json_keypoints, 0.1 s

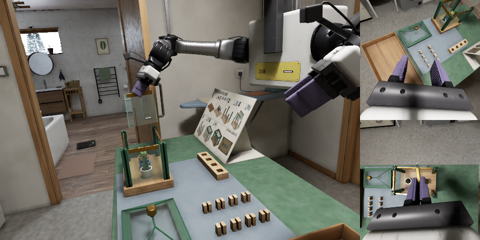R 586 -213 340, 64 -3 -77, -5 -100 0, 5. L 475 373 362, 50 -59 -64, -77 -64 -1, 53. Camera 827 622 450, -43 -87 -26, -88 46 -9
{"right": {"points": [509.0, -209.1, 432.2, 586.6, -200.5, 340.2, 585.3, -225.7, 340.3]}, "left": {"points": [415.1, 443.8, 438.7, 446.7, 350.1, 361.5, 502.4, 396.7, 361.9]}}

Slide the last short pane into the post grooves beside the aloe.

{"right": {"points": [514.9, -241.4, 430.2, 592.5, -245.4, 338.2, 588.9, -265.3, 338.3]}, "left": {"points": [415.4, 443.5, 438.7, 447.0, 349.9, 361.5, 502.7, 396.6, 362.0]}}
